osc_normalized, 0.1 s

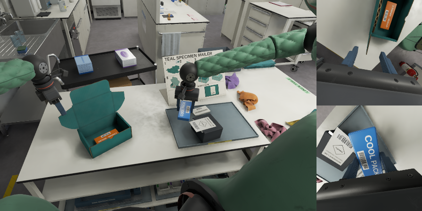R 693 -199 141, -1 -1 -100, 58 82 -1, 58. L 803 359 232, 4 -15 -99, -96 -27 0, 60. Base. Camera 43 235 774, 72 -31 -62, -39 -92 2

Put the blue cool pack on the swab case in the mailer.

[0.066, 0.174, -0.002, 0.003, 0.000, -0.127, 0.02, 0.002, 0.002, -0.001, 0.000, 0.000, 0.000, -0.08, 0.000, 0.000, 0.000]
